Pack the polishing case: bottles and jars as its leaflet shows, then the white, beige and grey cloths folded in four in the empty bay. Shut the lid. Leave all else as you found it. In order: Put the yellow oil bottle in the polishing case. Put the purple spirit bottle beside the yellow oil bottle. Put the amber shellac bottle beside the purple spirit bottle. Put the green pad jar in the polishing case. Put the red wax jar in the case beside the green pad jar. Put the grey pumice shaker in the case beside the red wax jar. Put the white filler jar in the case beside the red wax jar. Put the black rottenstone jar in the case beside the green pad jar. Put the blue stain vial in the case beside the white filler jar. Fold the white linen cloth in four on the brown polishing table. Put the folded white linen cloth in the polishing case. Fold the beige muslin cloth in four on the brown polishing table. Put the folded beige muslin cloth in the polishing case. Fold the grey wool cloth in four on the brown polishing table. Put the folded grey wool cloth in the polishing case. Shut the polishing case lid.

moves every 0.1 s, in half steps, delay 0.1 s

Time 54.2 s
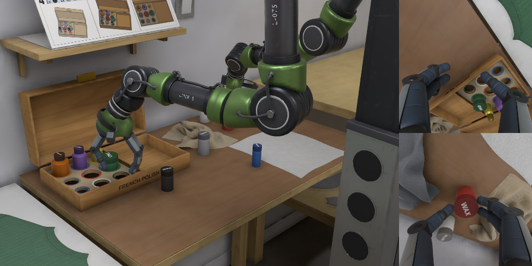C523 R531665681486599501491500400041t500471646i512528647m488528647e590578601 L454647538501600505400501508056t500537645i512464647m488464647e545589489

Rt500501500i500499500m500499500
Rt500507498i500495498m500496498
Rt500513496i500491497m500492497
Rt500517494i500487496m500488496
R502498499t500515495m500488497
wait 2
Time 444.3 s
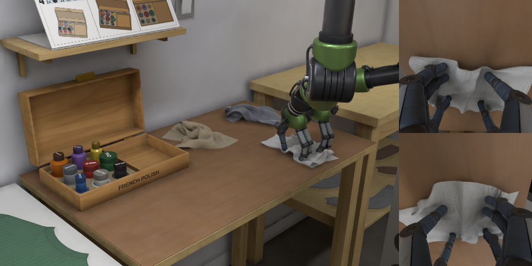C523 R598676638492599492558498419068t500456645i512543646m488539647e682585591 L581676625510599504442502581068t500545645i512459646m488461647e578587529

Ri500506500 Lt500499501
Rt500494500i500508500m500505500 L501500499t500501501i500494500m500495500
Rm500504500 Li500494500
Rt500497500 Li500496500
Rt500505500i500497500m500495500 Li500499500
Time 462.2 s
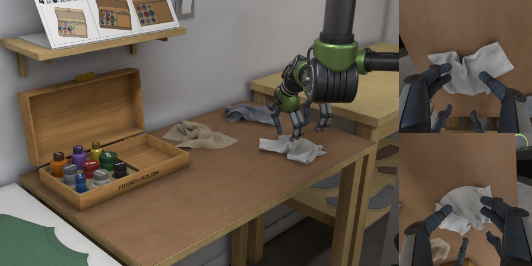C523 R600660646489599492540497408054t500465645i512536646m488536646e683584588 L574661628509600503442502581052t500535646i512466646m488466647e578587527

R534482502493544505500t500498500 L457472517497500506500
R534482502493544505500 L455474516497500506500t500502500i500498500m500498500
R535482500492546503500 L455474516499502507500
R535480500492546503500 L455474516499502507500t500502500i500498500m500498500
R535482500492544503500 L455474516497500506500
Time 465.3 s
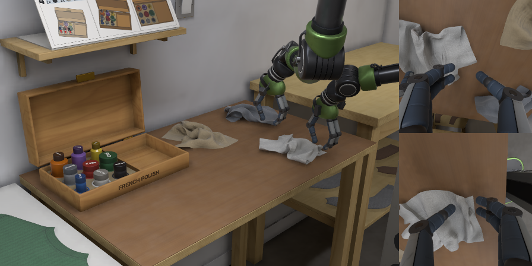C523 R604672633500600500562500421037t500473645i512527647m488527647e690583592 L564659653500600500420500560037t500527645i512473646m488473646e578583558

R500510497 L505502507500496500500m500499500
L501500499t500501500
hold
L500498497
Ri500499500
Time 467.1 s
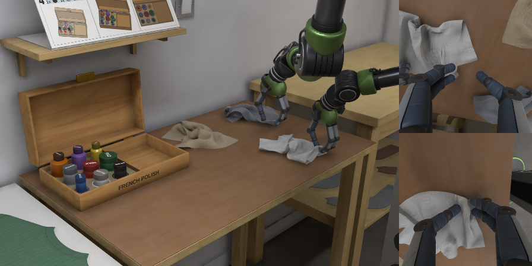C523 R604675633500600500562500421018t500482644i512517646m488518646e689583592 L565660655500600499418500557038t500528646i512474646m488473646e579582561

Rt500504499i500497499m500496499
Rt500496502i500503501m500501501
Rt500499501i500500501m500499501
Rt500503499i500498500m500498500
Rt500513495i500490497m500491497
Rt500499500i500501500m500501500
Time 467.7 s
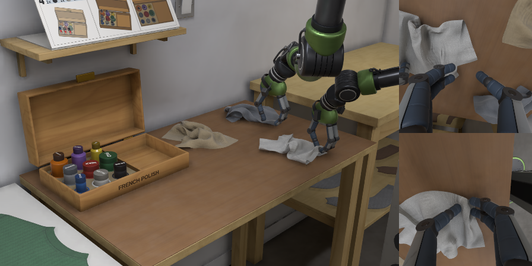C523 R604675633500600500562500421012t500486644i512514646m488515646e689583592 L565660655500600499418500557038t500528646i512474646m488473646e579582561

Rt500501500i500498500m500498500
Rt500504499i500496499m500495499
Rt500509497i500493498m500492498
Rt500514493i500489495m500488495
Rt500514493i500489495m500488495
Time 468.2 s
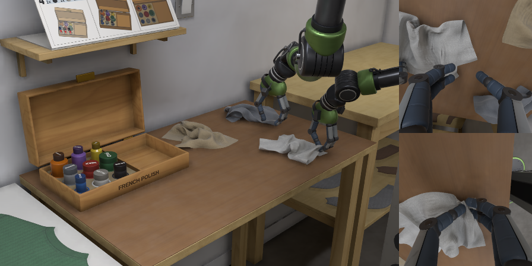C523 R604675633500600500562500421000t500494642i512508644m488509644e689583592 L565660655500600499418500557038t500528646i512474646m488473646e579582561

Rt500512494i500489496m500489496
Rt500515492i500486494m500487494
Rt500518490i500484493m500485493
Rt500519489i500484492m500484492
Ri500483492
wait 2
R500498497505502507500 L517510502500498500500
R501496496510504512500m500483492 L536522509500494500500i500499500m500499500
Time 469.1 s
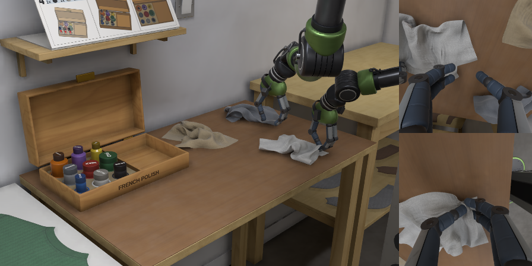C523 R604675633500600500562500421000t500496641i512506644m488506644e689583592 L565660655500600499418500557038t500528646i512474646m488473646e579582561

R501494496513506518500t500519489 L557534515501492499500
R504494496515506519500 L569540517501490499500t500501500
R503494497515506519500 L571542517499490499500i500499500
R503494497515506519500 L564542516499490499500
R503494497515506519500 L547544511
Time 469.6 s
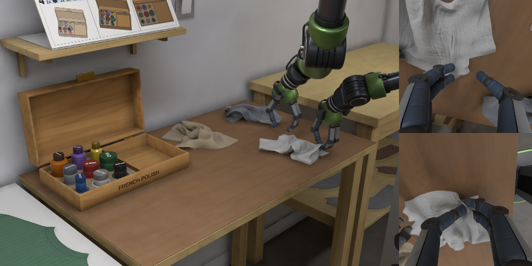C523 R604674633488599510557515420000t500495641i512506644m488506644e694582592 L577667658501600499415501552040t500529646i512472646m488472646e582579569

R501494496513506518500 L530546506
R501496496510504512500 L514540502
L506530500
L500518497
Ri500483491
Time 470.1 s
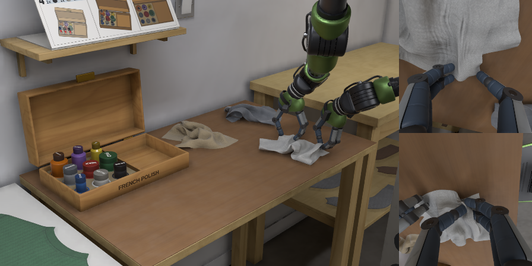C523 R605673633479596518553526419000t500496641i512506644m488506644e698580595 L582676660501600499414501550040t500529646i512472646m488472646e586573579

hold
Lt500498500i500502500m500502500
Lt500493498i500505499m500505499
Lt500485496i500511498m500511498
Lt500480493i500515496m500515496
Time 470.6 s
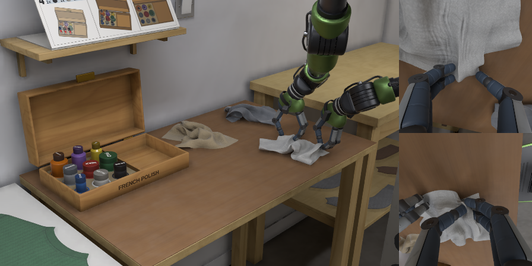C523 R605673633479596518553527419000t500496641i512506644m488506644e698580595 L583676660501600499413501550033t500525644i512475646m488475646e586573580

Lt500486496m500511498
Lt500496500i500506500m500505500
Lt500503503i500500501m500501501
Lt500504503i500498502m500499502
Lt500505503i500497502m500498502
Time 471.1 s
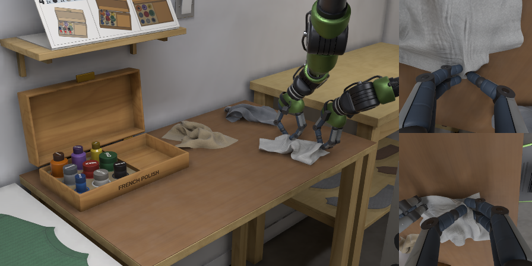C523 R604673633479596518553526419000t500496641i512506644m488506644e698580595 L582677660501600499414501550009t500512642i512487644m488486644e586573580

Lt500508502i500493502m500494502
Lt500510502i500492502m500492502
Lt500510502i500492502m500492502
Lt500508502i500493502m500493502
Lt500503501i500497501m500497501
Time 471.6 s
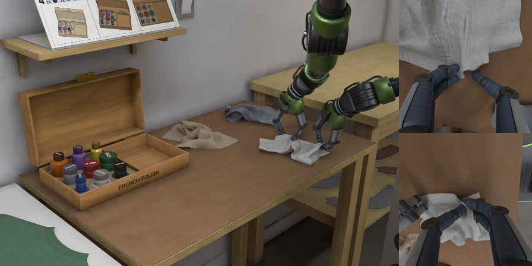C523 R605673633479596518553527419000t500496641i512506644m488506644e698580595 L582676660501600499413501550024t500521644i512480646m488480646e586573580

Lt500497500i500502500m500502500
Lt500491498i500507499m500506499
Lt500486495i500511497m500511497
hold
Lt500507503i500494502m500495502
Li500489503m500491503
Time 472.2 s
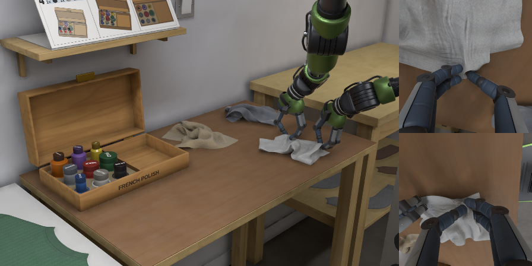C523 R605673633479596518553526419000t500496641i512506644m488506644e698580595 L583677659501600499413502550006t500511641i512488644m488487644e586573580

Rm500483491 Lt500507504i500491504m500492504
Lt500503502i500494503
Lt500499501i500501501m500501501
L500504494t500498500i500502500m500502500
Lt500491497i500507498m500507498
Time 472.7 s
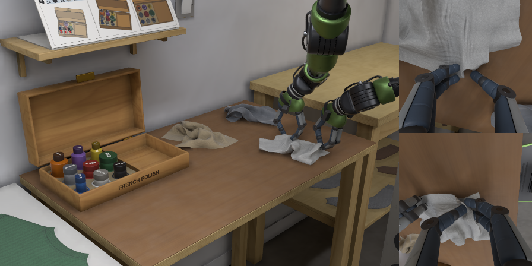C523 R605673633479596518553527419000t500496641i512506644m488506644e698580595 L582676660501600499414501550019t500518646i512482647m488482647e586573580

Lt500485494i500512496m500512496
Lt500486494i500512496m500512496
L500500497t500485493i500513495m500513495
Lt500490496i500509497m500510497
Lt500484491i500515493m500516493
Lt500483490i500516493m500517493
Lt500481489i500517492m500519492
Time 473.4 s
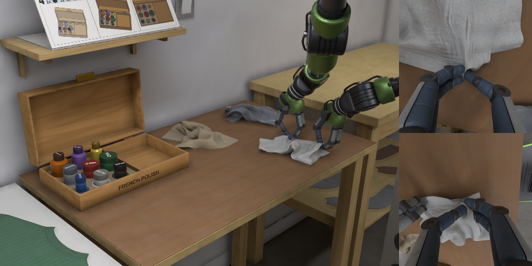C523 R604673633479596518553527419000t500496641i512506644m488506644e698580595 L583676660501600499414502550000t500506641i512491644m488490644e586573580

hold
Li500517492
Lt500481489
Lm500518491
hold
hold
Lm500518491
hold
R500498494
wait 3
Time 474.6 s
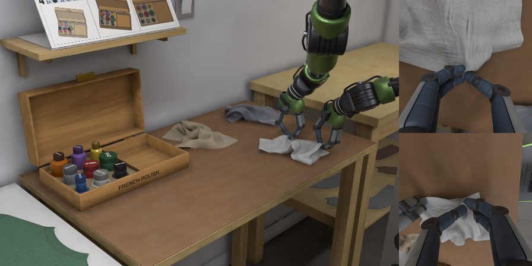C523 R604673633479596518553527419000t500495641i512506644m488506644e698580595 L583676660501600499414501550000t500505641i512492644m488491645e586573580

R498480496500502503500 L497478497
R497462494500504503500 L493456496501502501500
R495440493502506504500 L490430496501504501500
R497428492503506506500 L488414495501506501500
R497418492503508506500 L490404496501506501500
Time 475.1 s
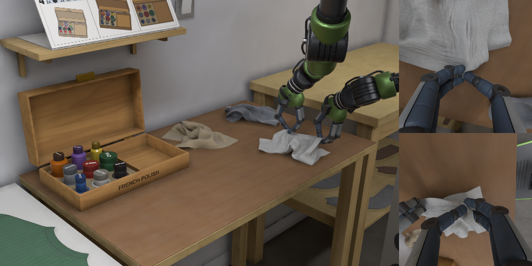C523 R604667632478596519551528418000t500495641i512506644m488506644e700579595 L581669659501600499414501551000t500505641i512492644m488491645e585576574

R500414494502508507500 L491398497501506501500
R503408497503508508500 L496398502501506501500
R506402500505508510500 L499396504500508500500
R509400503505508510500 L503396508
R513398504505508510500 L506396511500506500500i500518491
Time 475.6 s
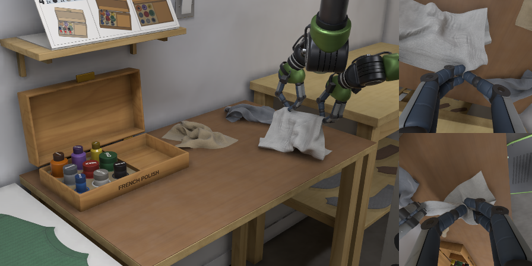C523 R604648632473594522544533416000t500495641i512506644m488506644e708576597 L580648660500600500417500555000t500505641i512491644m488491645e583580565

R517400508505508510500 L510398515500506500500
R522400512505508510500 L515398519500506500500
R528404517505510510500 L524400525500506500500
R533406523505510507500 L528404529501506501500
R538414524505510507500 L531410531501506501500
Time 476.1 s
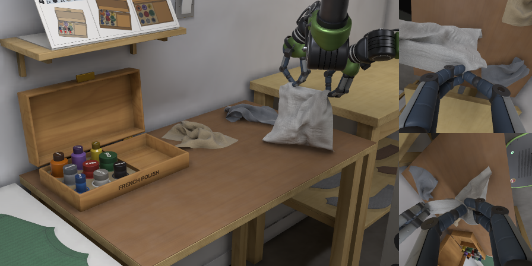C523 R607627635468591526537538415000t500495641i512506644m488506644e716571596 L584628663501600500419501559000t500505641i512491644m488491645e584580567

R538422524505508507500 L529420530
R533434520505508507500 L526432527500504500500
R528446517 L522444523t500481489
R519464509503504503500 L513464515
L505480510m500519491
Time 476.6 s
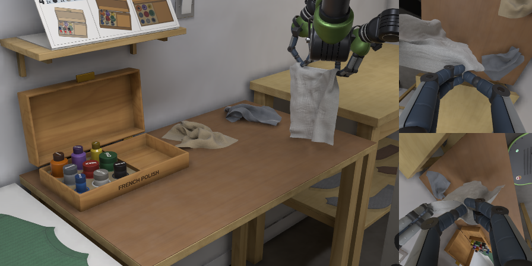C523 R614613640465589530530542414000t500495641i512506644m488506644e721566587 L590613669500600499421501561000t500505641i512491645m488491645e587576575

R504494498
L496496502501500501500
L497498500i500519491
L497498500
hold
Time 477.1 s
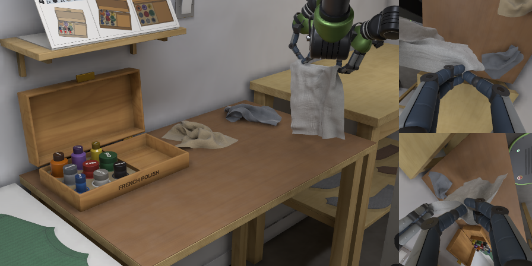C523 R614612641465588531530542414000t500495641i512506644m488506644e722565585 L590612669500600499421501561000t500504641i512491645m488490645e588575576

hold
hold
hold
hold
hold
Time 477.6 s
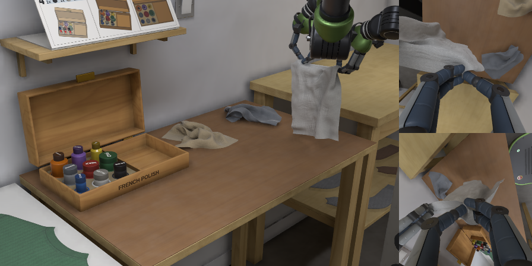C523 R614612641465588531530542414000t500495641i512506644m488506644e722565585 L591612669500600499421501561000t500504641i512491645m488490645e588575576

hold
hold
hold
hold
hold
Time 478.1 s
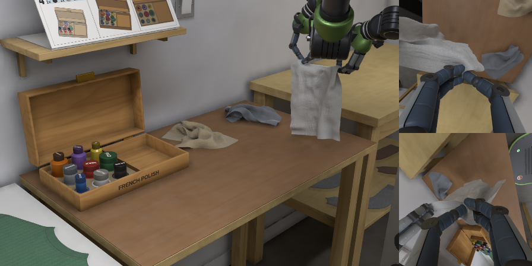C523 R614612641465588531530542414000t500495641i512506644m488506644e722565585 L591612669500600499421501561000t500504641i512491645m488490645e588575576

hold
hold
hold
hold
hold
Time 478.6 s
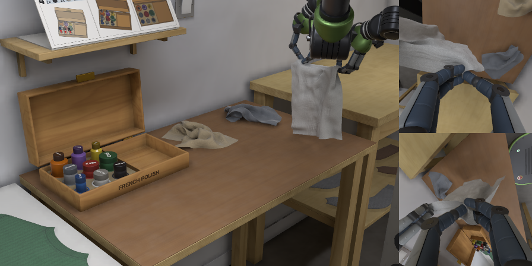C523 R614612641465588531530542414000t500495641i512506644m488506644e722565585 L590612669500600499421501561000t500504641i512491645m488490645e588575576

hold
hold
hold
hold
hold
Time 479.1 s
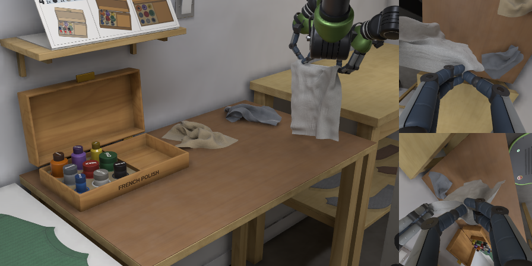C523 R614612641465588531530542414000t500495641i512506644m488506644e722565585 L590612669500600499421501561000t500504641i512491645m488490645e588575576

R506518497 L500510503
R508536500499500501500 L504522504
R504558498497498500500 L501538501
R497566492 L494546495
R481562479496494499500 L478548480
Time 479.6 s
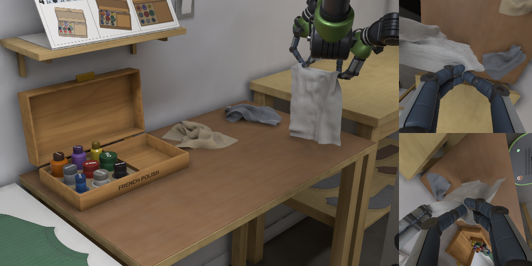C523 R615618641464588530530542414000t500495641i512506644m488506644e721565583 L591616670500600499421501561000t500504641i512491645m488490645e588575576

R466554466494492500500 L461544466501498501500
R456546459494492500500 L449542458
R452542455494492497500 L442540454
R450542454494490497500 L442542454500498500500
R450544454494490497500 L444544454
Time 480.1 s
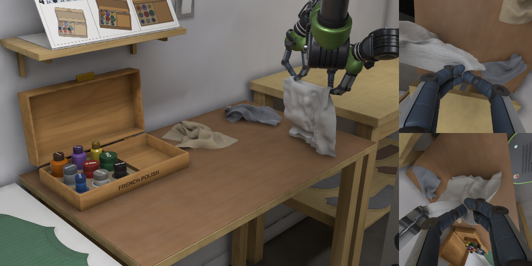C523 R607628635463589525534539414000t500495641i512506644m488506644e718569592 L583625663500600499421500561000t500504641i512491645m488490645e585579568

R453548454496490499500 L447548457501496501500
R454550455496492499500 L449550458
R455552458496492499500 L449552458
R455552458496492499500 L449554458503498500500
R456552459497492497500 L450554459501496499500
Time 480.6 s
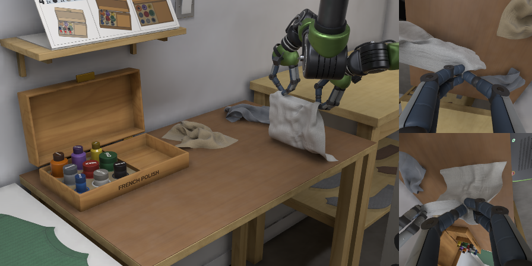C523 R597638627462590520540536416000t500495641i512506644m488506644e710575602 L572635654500600499419500559000t500504641i512491645m488490645e581583558

R457552458497492497500 L450554459
R456552456497490497500 L450554459
R457554458496490499500 L450554459501498501500
R456554459496492499500 L452556458
R456552459497492497500 L452556461501496501500
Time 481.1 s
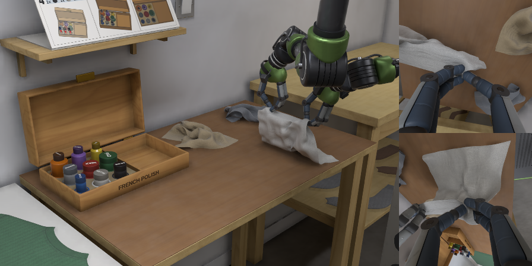C523 R588649619462591516546534418000t500495641i512506644m488506644e700580606 L562647645501600499418501558000t500504641i512491645m488491645e578585550

R456552459497492497500 L452556461
R459552459498492496500 L452556461501496501500
R459554459497492497500 L452556461
R459554459497492497500 L453556462501496501500
R457554461497492497500 L453556462
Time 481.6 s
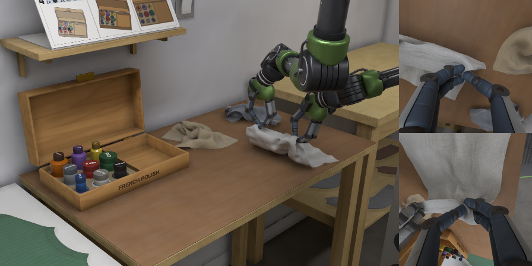C523 R578660611463592513551532420000t500495641i512506644m488506644e688584607 L553659637501600500417501556000t500504641i512491645m488491645e577586544

R456550459498492496500 L452556461
R455546458498492496500 L450552459501498501500
R455540458497494494500 L450546459501496501500
R460532460497494494500 L455536463
R468526467497496494500t500520488 L463528469
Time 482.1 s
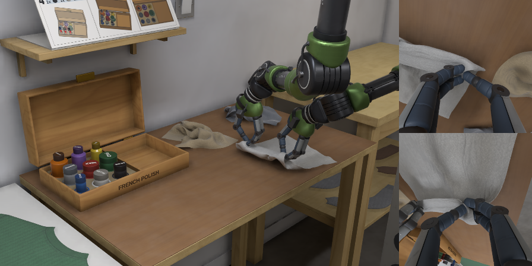C523 R569670603465593510555529422000t500495641i512506644m488506644e675586604 L543670629501600500416501554000t500504641i512491645m488491645e576587540

R479516478 L477516481501498501500
L488508492
hold
hold
hold
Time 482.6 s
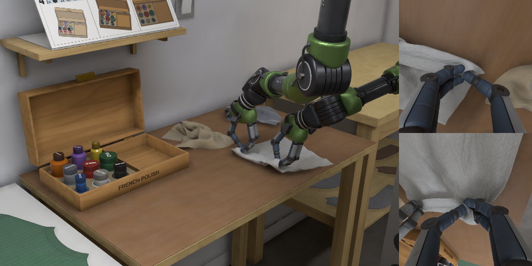C523 R565672600467594508557527422000t500495641i512506644m488506644e668587603 L539673625500600500415500553000t500504641i512491645m488491645e576587538

R503502497497498503500t500518490i500485492m500485492 L499500501501504501500t500483490i500518492m500518492
R503504497493494505500t500515492i500487494m500488494 L499504501501506501500t500486492i500516493m500515493
R503506497490492507500t500509496i500492497m500492497 L497506500500508500500t500491496i500511496m500511496
R503506500489490509500t500497501i500502500m500502500 L499506501500510500500t500504501i500501499m500501499
R503504500489490509500t500488504i500510502m500510502 L499504501500510500500t500514504i500493501m500492502
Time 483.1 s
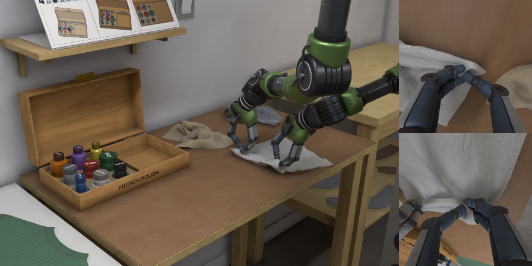C523 R565673599464593504558526423000t500495642i512506645m488506645e670587603 L539673625500600500417500555000t500502641i512491645m488495644e576587538

R501504499488490508500 L499506501501510501500t500515505i500493502m500490503
R501504499486490506500t500486503i500512502m500512502 L499506499501510501500t500514504i500490502m500489503
R500504500486490506500t500494501i500506501m500506501 L500506497500510500500t500507501i500494501m500493501
R500504500487490505500t500494500i500507500m500507500 L500506497500510500500t500506500i500494500m500493500
R499504499487490505500i500504500 L498506496500508500500
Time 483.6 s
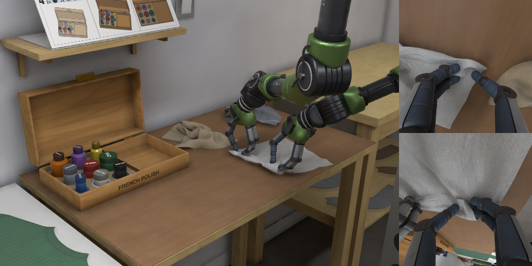C523 R565674599459591492563522425021t500480646i512518647m488518647e673587603 L538675625500600500421500562021t500520646i512481647m488482647e576587538

R490504493i500504500m500503500 L490504490500506500500
R481502485i500504501 L481502485
R471502478i500505501 L472500480
R465502476 L467500477
R462500476i500506502 L464500474
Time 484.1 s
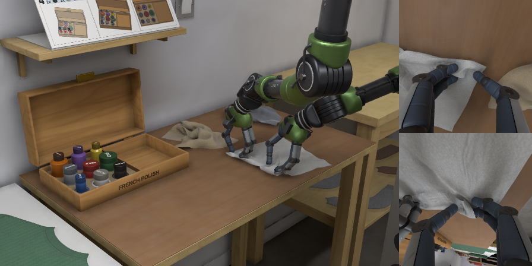C523 R562674597458590487565519427026t500477645i512519645m488522647e672587603 L535675623500600500423500564027t500523645i512478647m488478646e576587537

R462500476i500506502 L464496474
R464494474 L465490476
R467488477i500506502 L467484477
R472478480i500505502 L471476481
R480468484i500501501 L477468484
